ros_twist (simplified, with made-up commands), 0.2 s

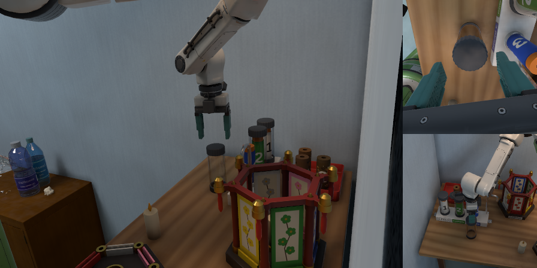R 470 448 189, 0 0 -100, 100 2 0, 72. Base. Camera 701 -395 490, -29 90 -32, 96 28 -9

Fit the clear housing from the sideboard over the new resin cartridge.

twist: {linear: {x: 0.000, y: 0.000, z: -0.111}, angular: {x: 0.00, y: 0.00, z: 0.00}}
gripper: {position: 0.072}
cmd_vel: {linear: {x: 0.000, y: 0.000}, angular: {z: 0.00}}
